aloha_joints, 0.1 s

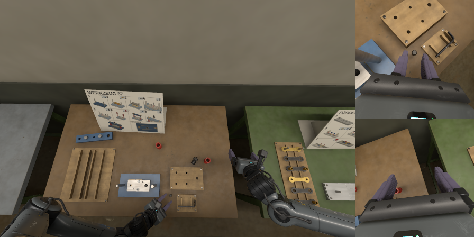R joints 9 73 -82 135 46 -58 -125, 311 -301 235, 62 -10 -78, -15 -99 0, 94. L joints 15 38 -122 103 49 -30 -155, 99 59 64, 40 -50 -77, -78 -63 0, 34. Torso joints 724. Base. Head 0 69. Camera 216 0 951, 36 0 -93, 0 -100 0
[0.267, 0.670, -2.137, 1.804, 0.849, -0.526, -2.698, 0.36, 0.149, 1.268, -1.430, 2.348, 0.811, -1.014, -2.190, 1.00, 0.724, 0.000, 0.000, 0.000, -0.001, 1.202]

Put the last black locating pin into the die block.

[0.268, 0.636, -2.118, 1.750, 0.814, -0.525, -2.659, 0.36, 0.149, 1.268, -1.431, 2.348, 0.812, -1.014, -2.191, 1.00, 0.724, 0.000, 0.000, 0.000, -0.002, 1.202]
